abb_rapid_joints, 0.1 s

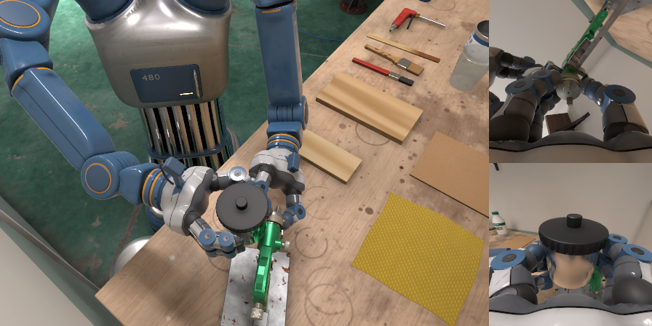R joints 9 84 43 53 60 33 -42, 714 146 218, 46 89 5, 89 -45 -5, 59, tips 0 -39 116, 15 42 118, -15 42 118. L joints -3 61 -27 96 -30 -70 -40, 689 202 153, 95 -30 -3, 22 78 -59, 23, tips 0 24 115, 15 -20 116, -16 -24 117. Torso joints 252. Camera 946 128 687, -56 6 -83, 12 99 -1
T_ROB_R: MoveAbsJ [9.0,84.5,42.9,52.6,59.9,33.2,-41.9], vmax, fine, tool0;
T_ROB_R: g_MoveTo 58.9;
T_ROB_R: Set_thumb [0.0,-39.2,115.7];
T_ROB_R: Set_index [15.2,42.2,117.5];
T_ROB_R: Set_middle [-15.3,42.2,117.5];
T_ROB_L: MoveAbsJ [-2.8,60.9,-27.1,96.1,-29.5,-70.4,-39.9], vmax, fine, tool0;
T_ROB_L: g_MoveTo 23.2;
T_ROB_L: Set_thumb [0.0,23.8,115.2];
T_ROB_L: Set_index [15.2,-19.8,115.7];
T_ROB_L: Set_middle [-15.9,-24.4,116.7];
Set_torso [252.2];

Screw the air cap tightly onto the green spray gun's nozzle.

T_ROB_R: MoveAbsJ [9.0,84.5,42.8,52.7,59.9,33.3,-41.8], vmax, fine, tool0;
T_ROB_R: g_MoveTo 43.9;
T_ROB_R: Set_thumb [0.0,-24.9,111.9];
T_ROB_R: Set_index [15.2,29.1,115.4];
T_ROB_R: Set_middle [-15.3,30.0,115.4];
T_ROB_L: MoveAbsJ [-8.2,63.3,-34.9,96.1,-26.2,-72.4,-61.0], vmax, fine, tool0;
T_ROB_L: g_MoveTo 8.4;
T_ROB_L: Set_thumb [0.0,12.5,109.8];
T_ROB_L: Set_index [10.2,-16.1,113.7];
T_ROB_L: Set_middle [-8.1,-11.2,110.2];
